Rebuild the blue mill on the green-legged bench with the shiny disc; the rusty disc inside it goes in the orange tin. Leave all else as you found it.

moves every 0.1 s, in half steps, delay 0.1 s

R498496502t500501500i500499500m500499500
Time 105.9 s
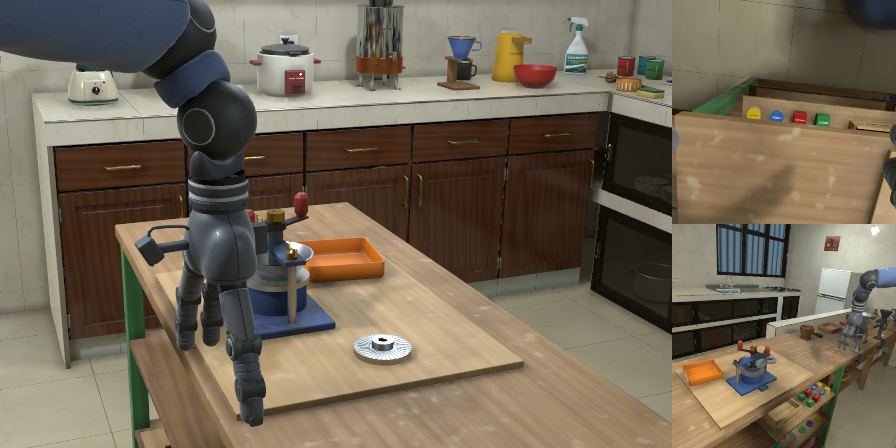C517 R469608458499600500458499591152t500408677i515590678m485590678e393495383

R498486502t500509500i500491500m500491500
R496470502t500512500i500488500m500488500
R496448502t500511499i500489499m500489499
R496426502t500509499i500490499m500490499
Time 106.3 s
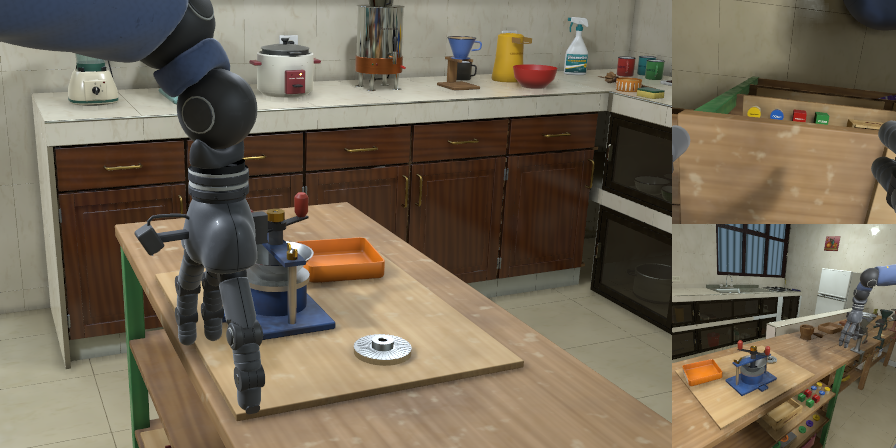C517 R469602458499600500458499591136t500420677i515578678m485578678e390493384

R498412502t500507500i500489500m500489500
R498410502t500506500i500488500m500488500
R498408502t500506500i500488500m500488500
R498412500t500507500i500488500m500488500
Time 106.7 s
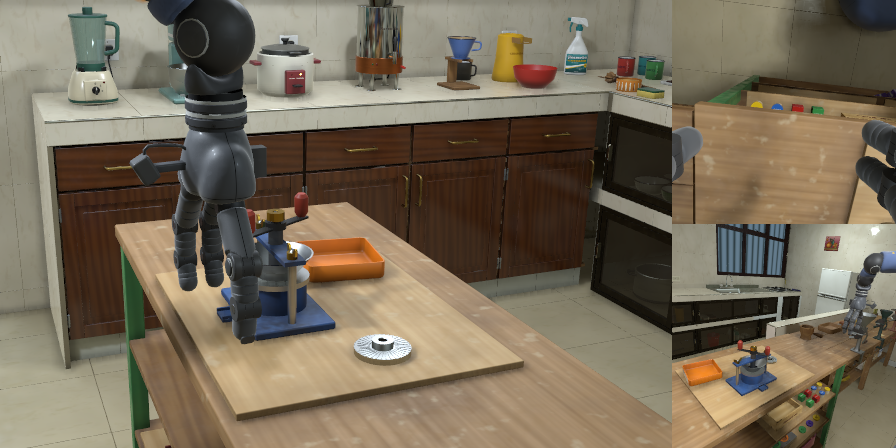C517 R469583458499600501458499591114t500428677i515565678m485565678e383483389

R498428502t500508500i500488500m500488500e472458534
R496446502t500508500i500488500m500488500e467452542
R496464502t500509500i500488500m500488500e474464532
Rt500509500i500489500m500489500
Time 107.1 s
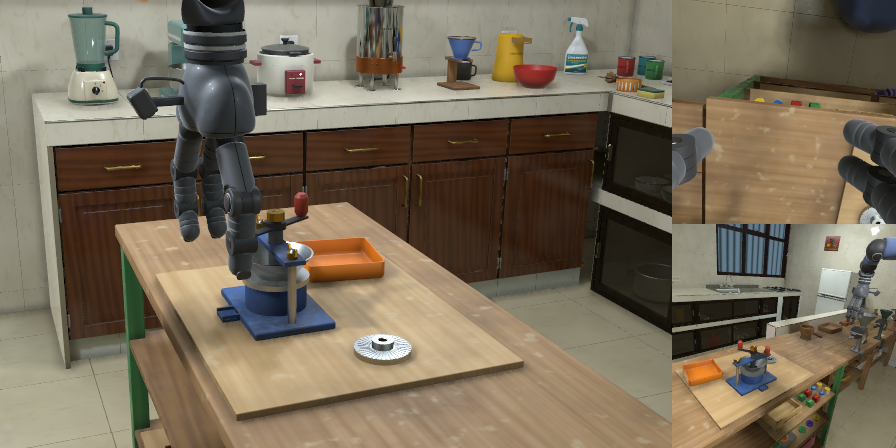C517 R469571458499600500458499591091t500438677i515551678m485551678e376474397

Rt500509500i500495500m500495500
R500498498t500509500i500496500m500496500
Rt500510500
R496496504t500501500
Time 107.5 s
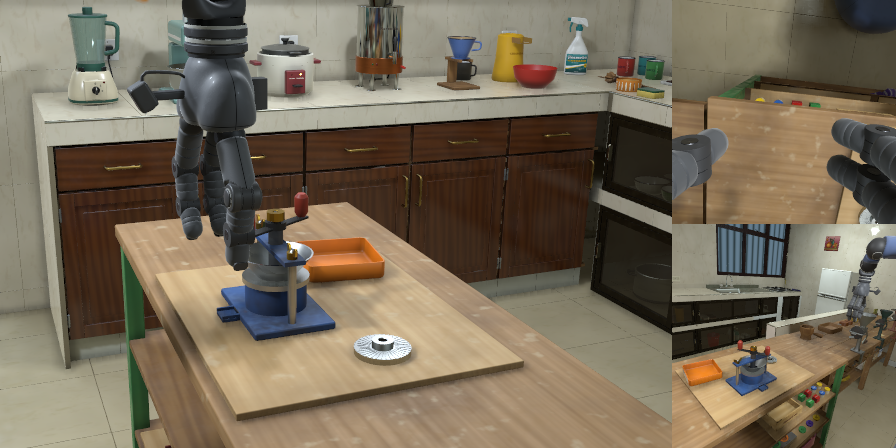C517 R470571457499600500458499591073t500449677i515544678m485544678e375474398

Rt500507499i500492499m500492499
Rt500504500i500499500m500499500
R494496504t500505500
R494494504
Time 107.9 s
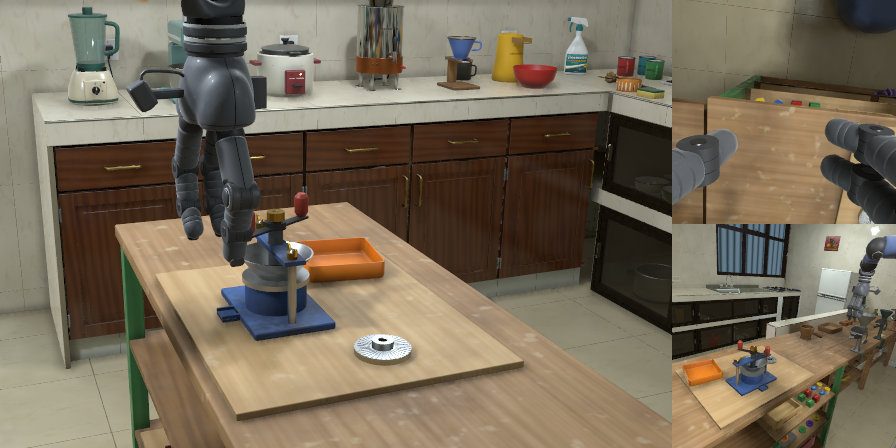C517 R469571458499600500458499591065t500454677i515541678m485541678e375474398

Rt500501500
Rt500501500
R496498502
hold
B505500500
B516500500
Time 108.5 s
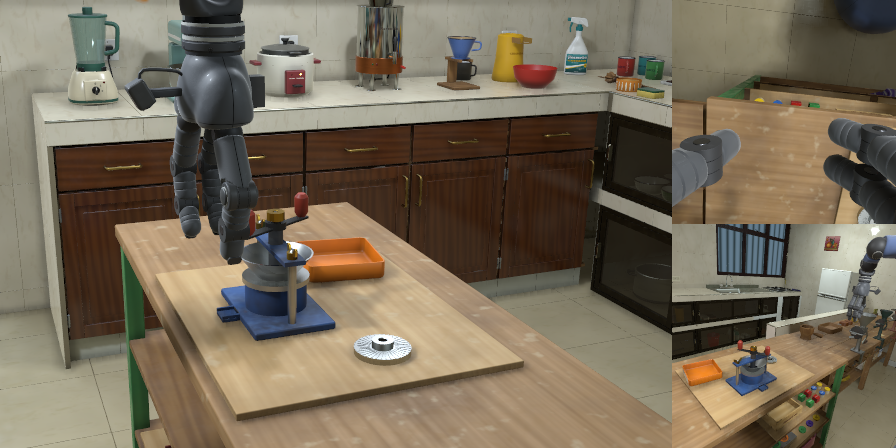C517 R469570458499600500458499591065t500455677i515543678m485543678e376474398

B528500500
B533500500
B529500500
B519500501
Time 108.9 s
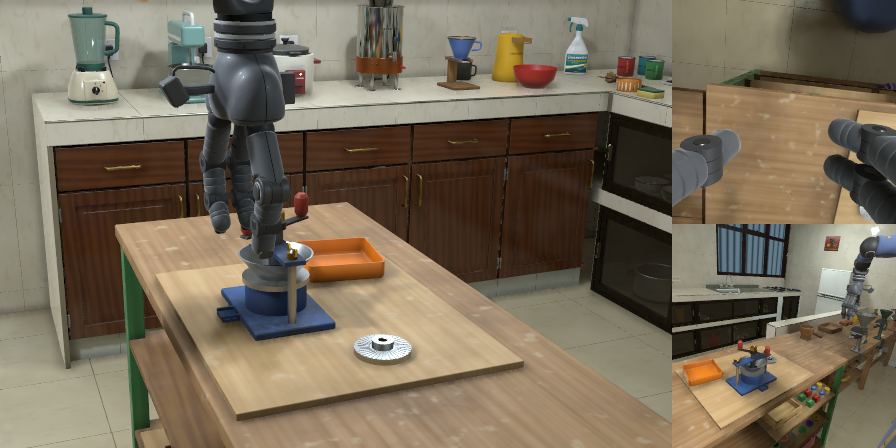C517 R481571463499600500458499591065t500455677i515543678m485543678e388474403

hold
hold
hold
hold
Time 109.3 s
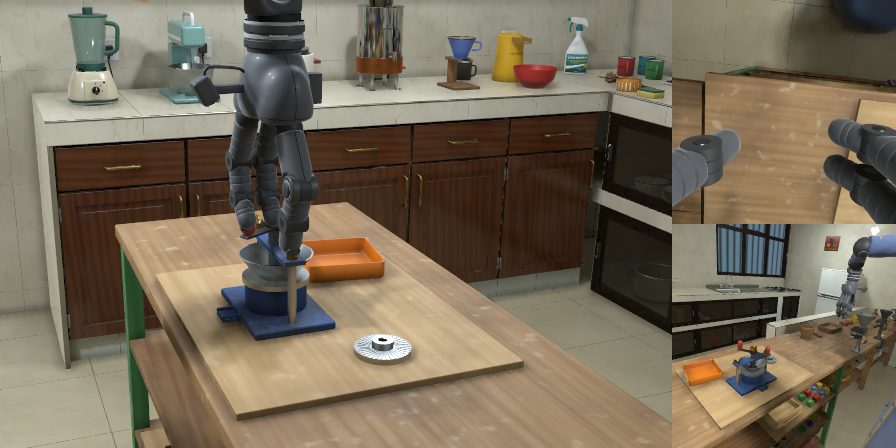C517 R482570464499600500458499591065t500455677i515543678m485543678e388474403

hold
hold
hold
hold
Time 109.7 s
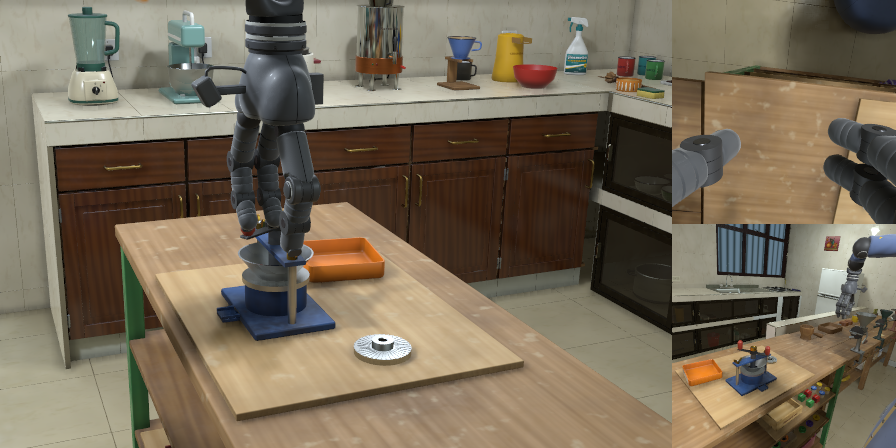C517 R483571465499600500458499591065t500455677i515543678m485543678e389473404

hold
hold
hold
hold
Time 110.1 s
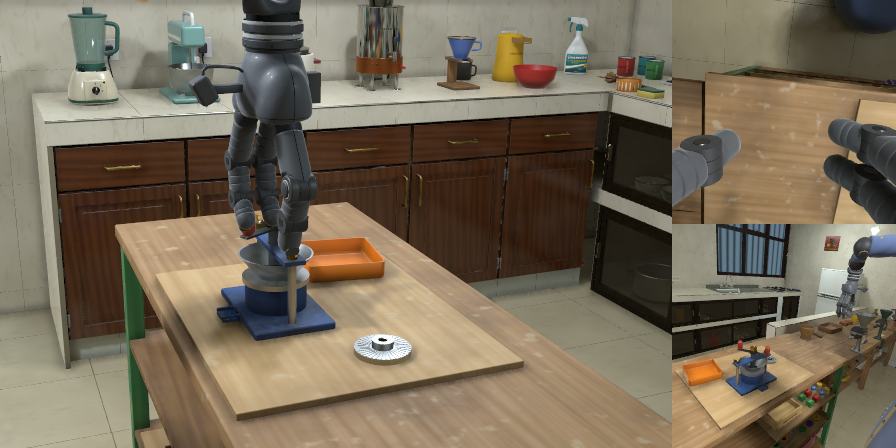C517 R483570465499600500458499591065t500455677i515543678m485543678e389474404

hold
R496494500500500498500
R498494500502502498500
R498494500502502498500
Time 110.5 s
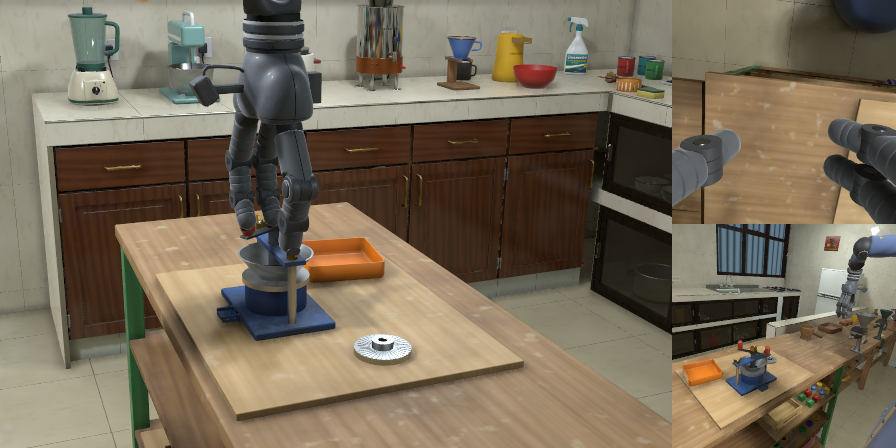C517 R483570465500600501458499591065t500455677i515543678m485543678e389474403

R498494498502502496500
R498492498
R498492498502502496500
R498492500502502496500
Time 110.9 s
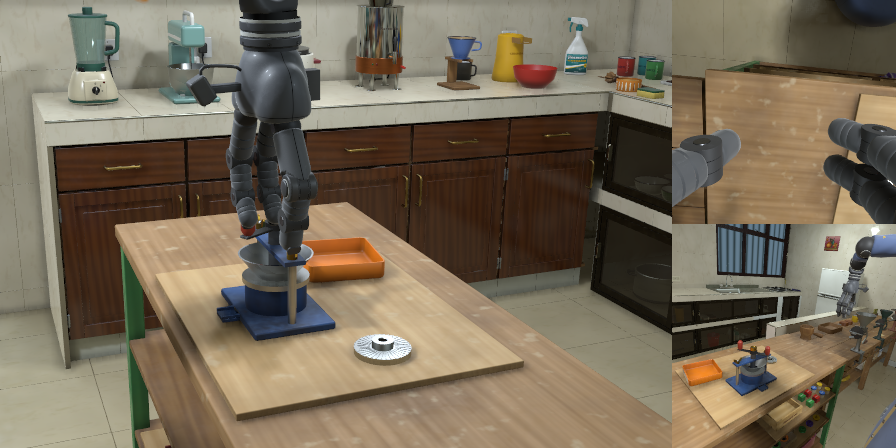C517 R483569464501600502460498592065t500455677i515543678m485543678e387475401

R498492498502502494500
R500490498504502494500
R498488498504504494500
R498488498504504494500
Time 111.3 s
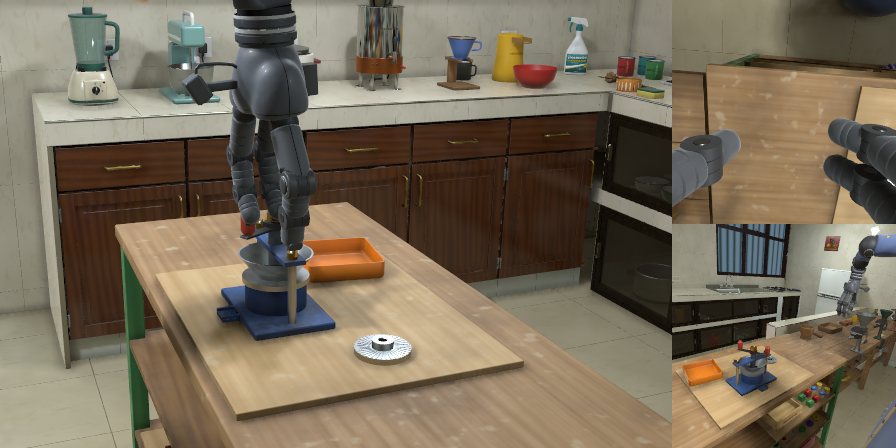C517 R484568463505600505461498592065t500455677i515543678m485543678e386477398

R500488498504504494500
R500488496505504492500
R500488496505504492500
R500486498507504492500
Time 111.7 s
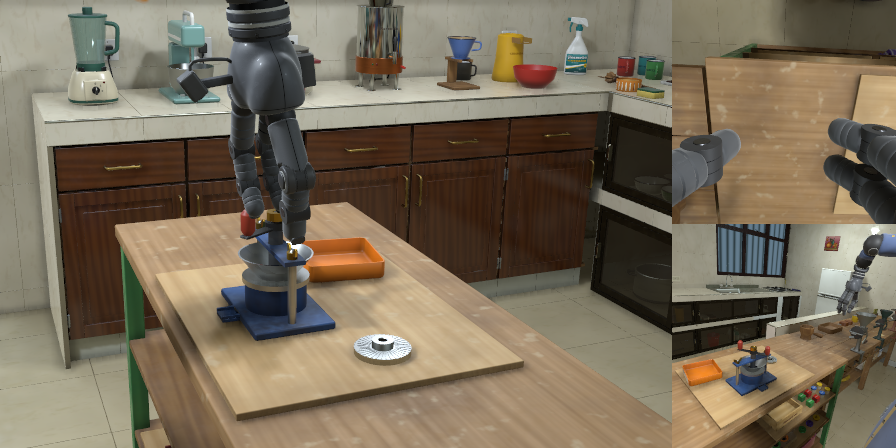C517 R484566463510599508464496593065t500455677i515543678m485543678e383480393

R500486498507504492500
R500488496507504492500
R500486496509506493500
R500484496509506493500
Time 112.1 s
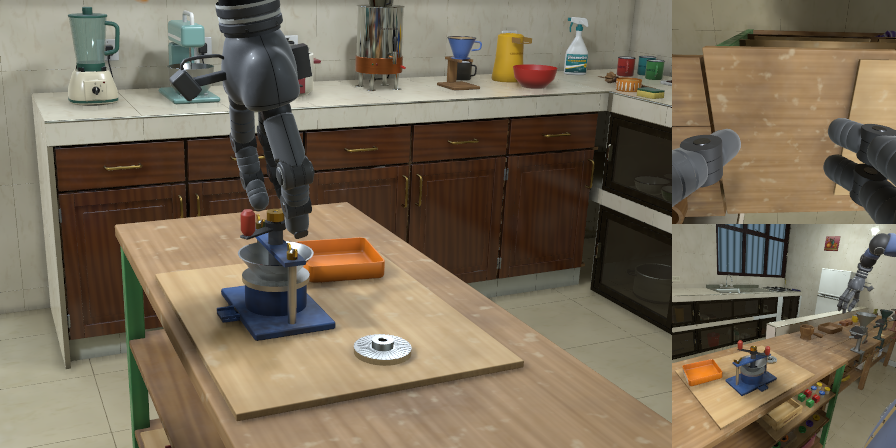C517 R485564462516598513467493594065t500455677i515543678m485543678e380485387

R500484496509506491500
R502486496509506491500e484530469
R500486494509506493500
R500486494509506493500
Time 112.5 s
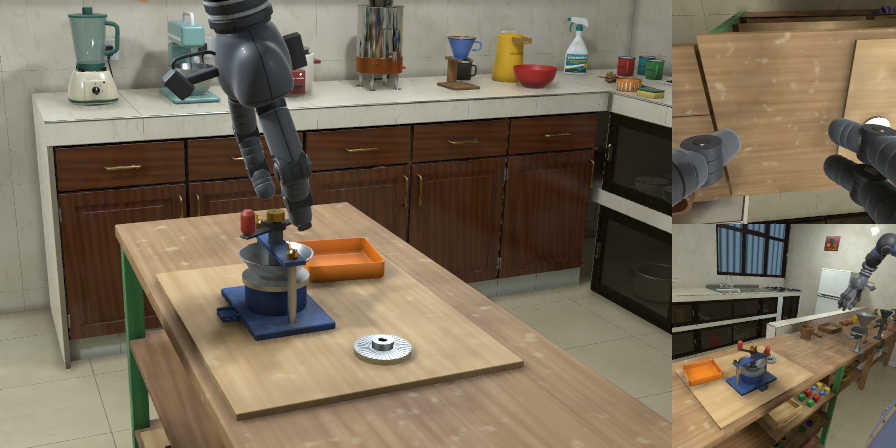C517 R487561461523595519471488595065t500455677i515543678m485543678e376492380

R501488492511506493500
R501490490512506495500
R501492490512506495500
R503494492510506495500
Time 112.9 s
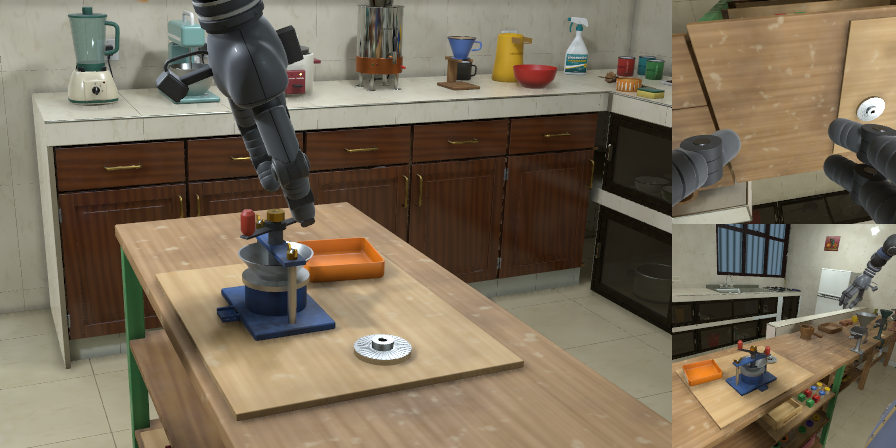C517 R488559459528592526475481595065t500455677i515543678m485543678e374501372

R503496490510506495500
R501498488512506497500
R501500488514506499500
R503504488514506499500
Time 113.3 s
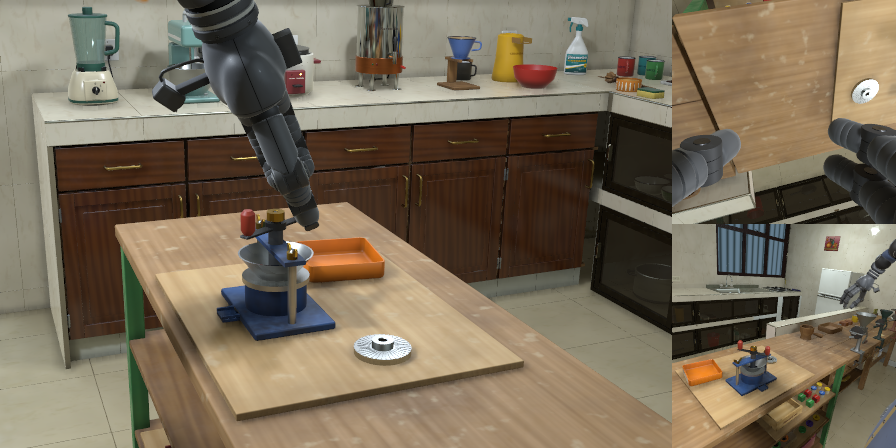C517 R489559456532589533479473594065t500455677i515543678m485543678e373511365

R503506488512506501500
R503508490512506501500
R505508492514506501500
R504510494514504501500
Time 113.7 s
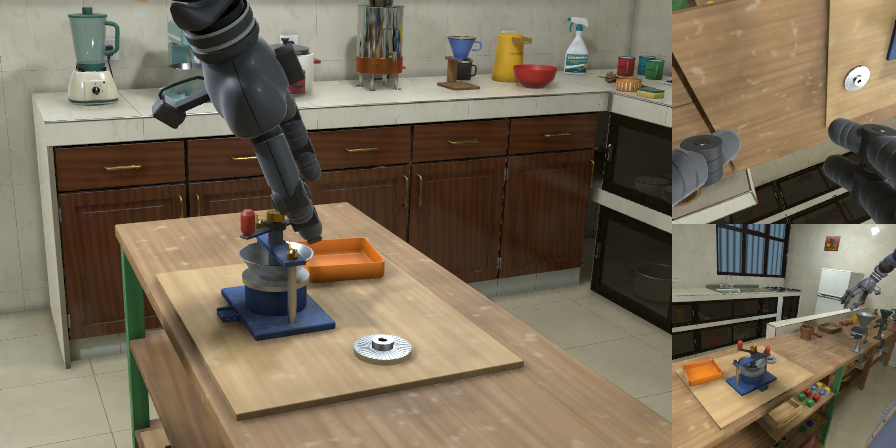C517 R490560454533585540483464592065t500455677i515543678m485543678e374520361

R506512496514504501500
R506512498514504503500
R506512500514502503500
R508510505514502503500e515556483
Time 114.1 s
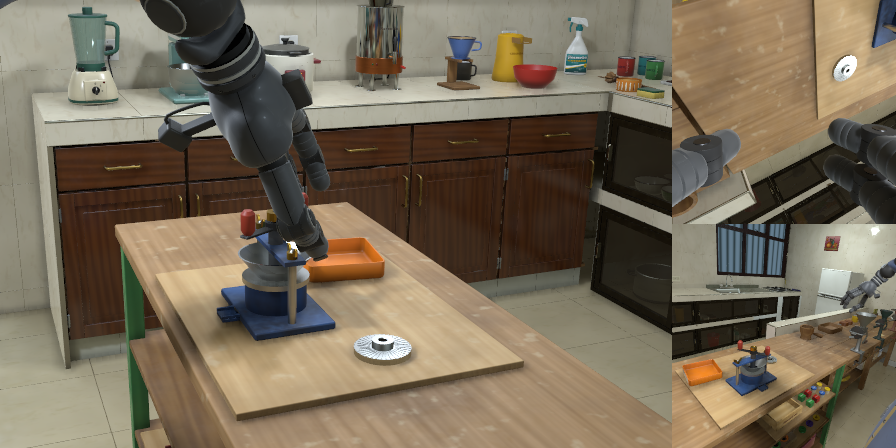C517 R492564453533580549487452587065t500455677i515543678m485543678e376535355

R509510509514502503500e521558485
R509512513512502503500e525558488
R509512515512502503500e525558490
R511510519514500503500e525556492
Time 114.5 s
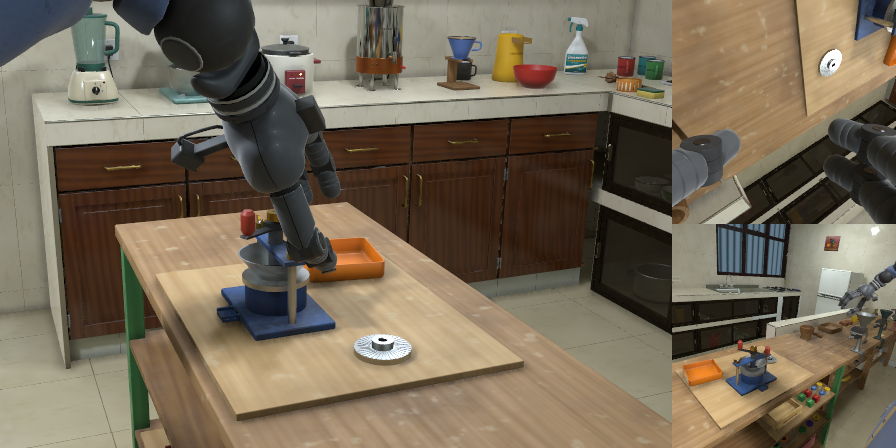C517 R495567455532576557489443582065t500455677i515543678m485543678e382547352

R511508521514500503500e526550496
R510508525512498503500e528550496
R512506529512498503500e532548500
R512506533512498505500e532542502
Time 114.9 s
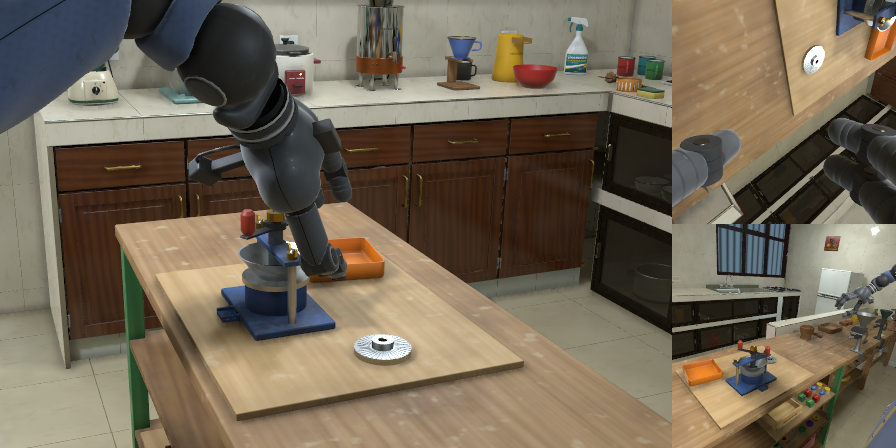C517 R498569460530570565490435575065t500455677i515543678m485543678e389559352

R512504535512498505500e536544505
R511500537510498503500e534540504
R511498541510496503500e534534506
R511496545510496503500e537532511
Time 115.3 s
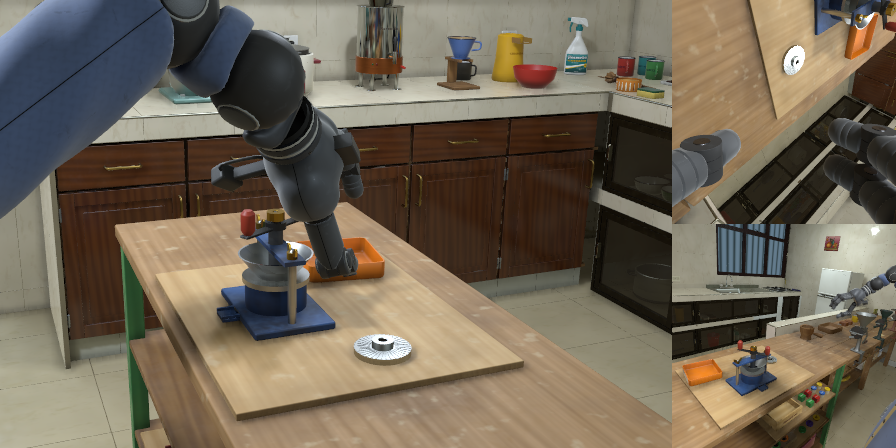C517 R501571467527566570491429570065t500455677i515543678m485543678e397566353

R511496547510496503500e537530513
R509494549508494503500
R506490551508494503500
R506490555508494505500
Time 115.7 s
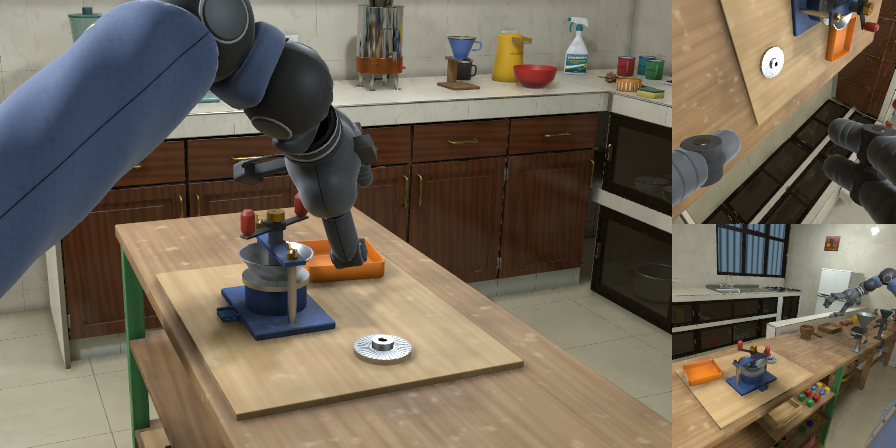C517 R504570479522561576490424564065t500455677i515543678m485543678e410574358

R506490557506494504500
R508490559506494502500e542514523
R506488561506494502500e537506523
R504488560504492502500
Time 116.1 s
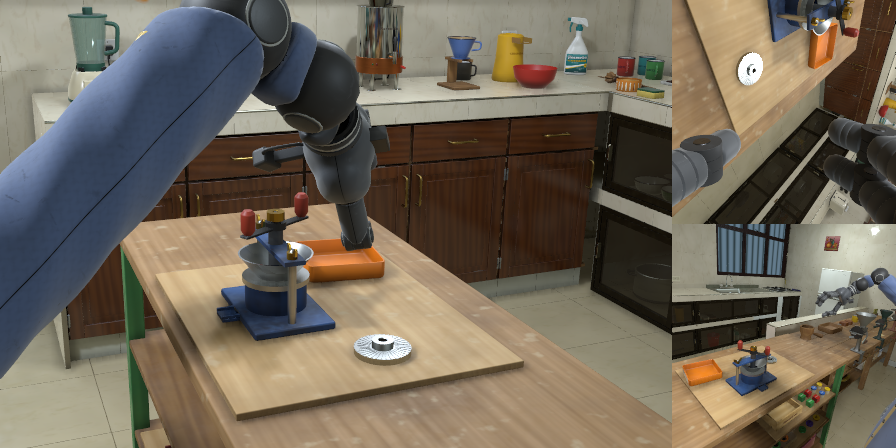C517 R506569490517558579490421560065t500455677i515543678m485543678e419577362

R502490562502492502500
R503492566502492502500
R501492566500492502500e538488527
R499492566500492504500e525464520
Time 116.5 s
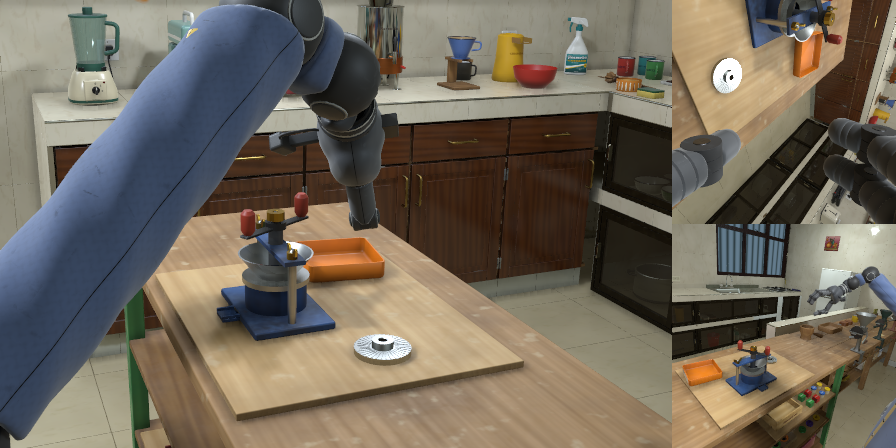C517 R507567503511557581488419558065t500455677i515543678m485543678e432580371

R497488576498492504500e538460533
R498490590496490504500e551460542
R497492596494490504500e557464548
R494496586494492504500e549468548
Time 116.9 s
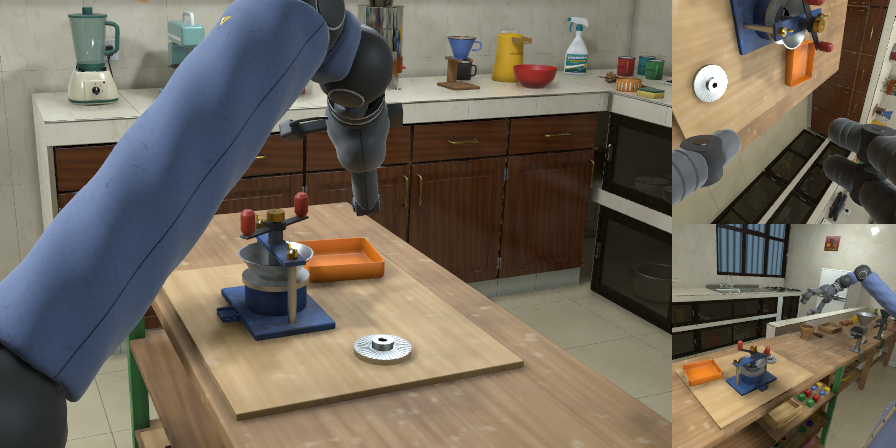C517 R507566519504559581486420559065t500455677i515543678m485543678e444572380

R491498568494494506500e537470539
R488498555494496506500e530468534
R486502555492496505500e530470534
R486504555489498507500e531466540
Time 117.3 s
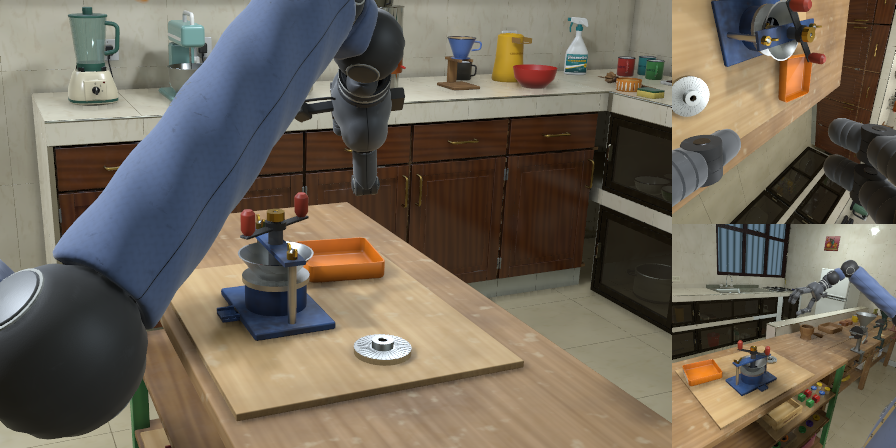C517 R505567534497563577487423563065t500455677i515543678m485543678e452565390

R486508553489500509500e527464540
R483510549487500511500e524462536
R481512543487502513500e520458535
R483514539485504513500e518456535
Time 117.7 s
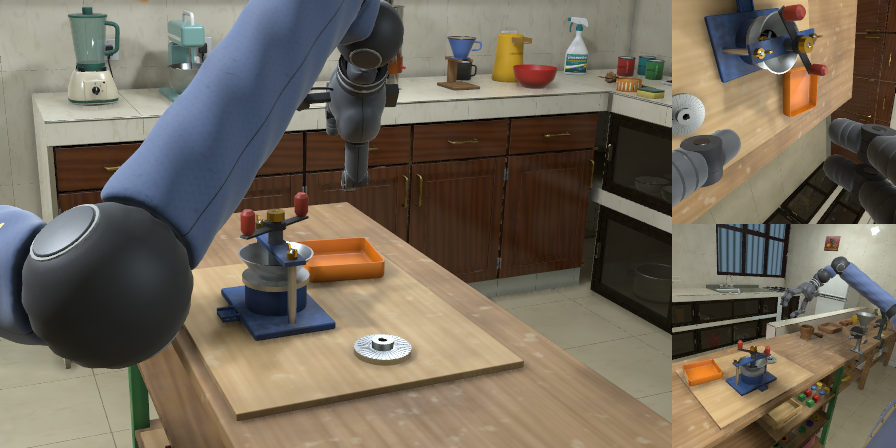C517 R503569543492569572492428569065t500455677i515543678m485543678e457558397

R484516533483506513500e516458535
R484516529483508513500e512454535
R484516527483508513500e510452535
R486514523481508511500e508452533
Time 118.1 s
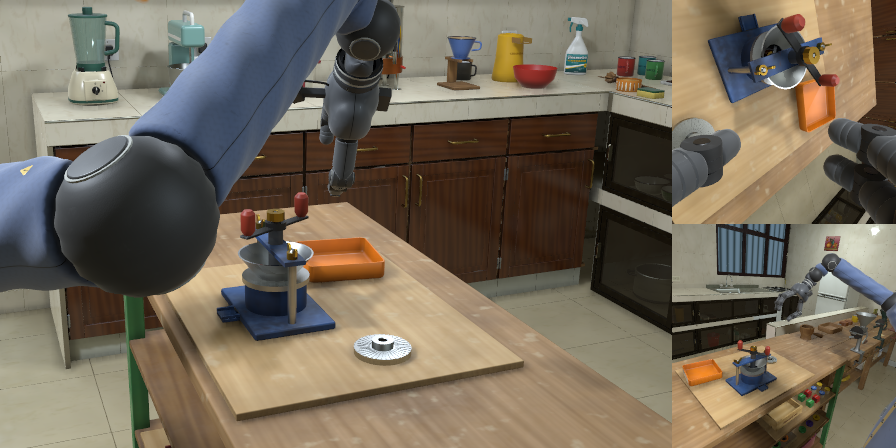C517 R500574551488577563502437577065t500455677i515543678m485543678e461547405

R489514517481510509500e504452532
R489512513481512509500e500450530
R491510509481512509500e500452530
R492508505481512507500e498452530
